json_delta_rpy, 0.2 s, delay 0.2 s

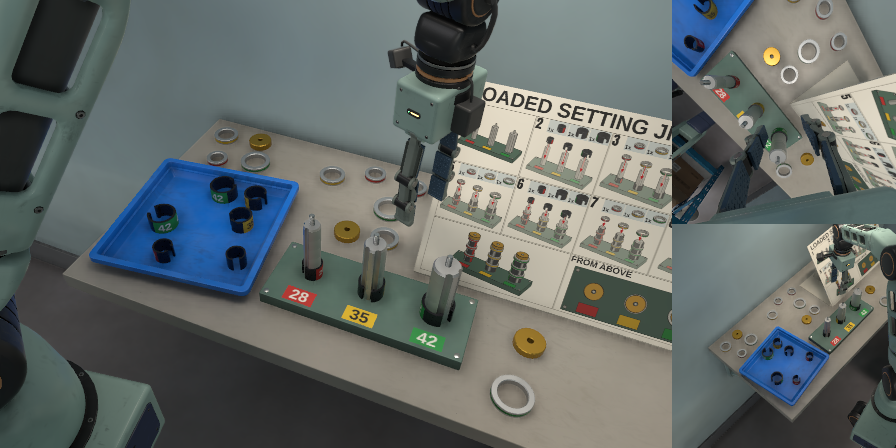R 429 -340 174, 0 -1 -100, 85 -53 1, 60. Base. Camera -133 -333 653, 70 14 -70, 22 -98 2

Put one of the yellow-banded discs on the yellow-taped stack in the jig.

{"arm": {"position": {"x": 25.0, "y": 16.9, "z": -26.7}, "rotation": {"roll": 0.2, "pitch": -0.3, "yaw": -6.9}}}
